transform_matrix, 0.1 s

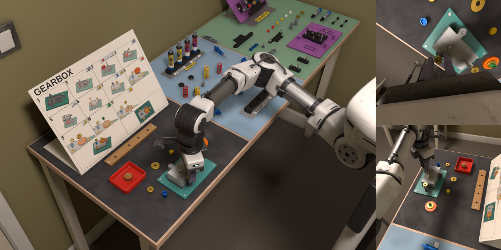R 525 366 61, 0 0 -100, 91 -42 0, 25. Camera -7 815 952, 55 -45 -70, -64 -77 0
matrix: 0.417 0.909 -0.004 0.525 0.909 -0.417 0.001 0.366 -0.001 -0.004 -1.000 0.061; gripper: 0.025

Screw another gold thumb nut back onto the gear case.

matrix: -0.058 0.998 -0.004 0.526 0.998 0.058 -0.001 0.366 -0.001 -0.004 -1.000 0.060
